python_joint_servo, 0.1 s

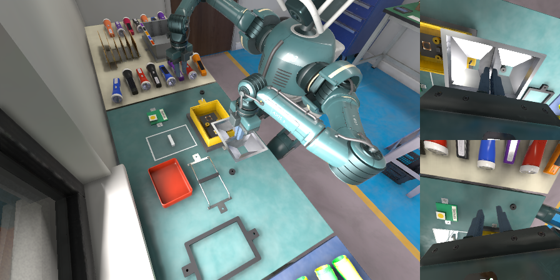R joints 125 54 -120 112 -72 83 119, 418 -251 135, 0 -1 -100, -93 -37 1, 28. L joints 101 50 -87 123 102 -95 73, 365 173 140, 0 0 -100, 0 100 0, 5. Torso joints 247. Base. Camera 677 506 690, -30 -52 -80, -90 44 5
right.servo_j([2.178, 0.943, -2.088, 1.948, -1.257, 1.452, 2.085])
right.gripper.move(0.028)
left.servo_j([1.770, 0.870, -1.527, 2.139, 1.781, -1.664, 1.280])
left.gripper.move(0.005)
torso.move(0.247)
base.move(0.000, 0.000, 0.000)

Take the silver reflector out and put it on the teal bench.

right.servo_j([2.179, 0.945, -2.088, 1.949, -1.255, 1.451, 2.126])
left.servo_j([1.759, 1.051, -1.511, 2.168, 1.770, -1.704, 1.131])
left.gripper.move(0.000)
